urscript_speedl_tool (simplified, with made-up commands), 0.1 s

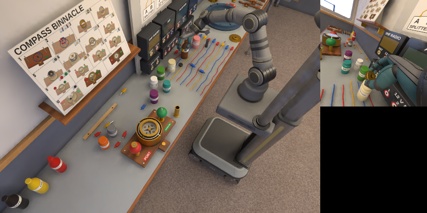R 148 886 964, -14 88 -45, -96 -24 -17, 22, tips 13 21 104, 20 55 105, 6 56 105. Base. Camera 1069, 1 85 53, 100 -1 0

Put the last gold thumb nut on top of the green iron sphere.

speedl(in_tool([0.200, 0.115, 0.130, 0.17, -0.12, 0.21]), a=5)
rq_move(233)
set_thumb([0.000, 0.000, 0.000])
set_index([0.000, 0.000, 0.000])
set_middle([0.000, 0.000, 0.000])
set_base([0.000, 0.000, 0.00])
